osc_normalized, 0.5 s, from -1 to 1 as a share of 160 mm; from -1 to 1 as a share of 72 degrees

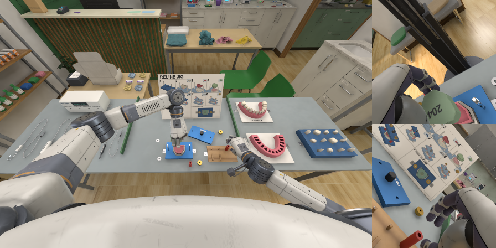R 421 -244 92, 42 -4 -91, 88 27 40, 28, tips 15 25 124, 24 68 125, 6 68 125, -10 40 66, -21 39 60. L 432 52 143, 0 0 -100, 99 12 0, 52, tips 15 -11 124, 24 -78 125, 6 -78 125, -10 -43 56, -22 -42 51. Base. Head 0 54. Camera 123 0 712, 58 0 -81, 0 -100 0

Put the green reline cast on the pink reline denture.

[0.000, 0.000, 0.000, 0.000, 0.000, 0.000, 0.43, 0.000, 0.000, 0.000, 0.000, 0.000, 0.000, 0.000, 0.000, 0.000, 0.000, 0.000, 0.000, 0.000, 0.000, 0.000, -0.034, -0.041, -0.343, 0.003, 0.001, -0.080, 0.22, 0.000, 0.000, 0.000, 0.000, 0.000, 0.000, 0.000, 0.000, 0.000, 0.000, 0.000, 0.000, 0.000, 0.000, 0.000, 0.000, 0.000, 0.000, 0.000, 0.000]
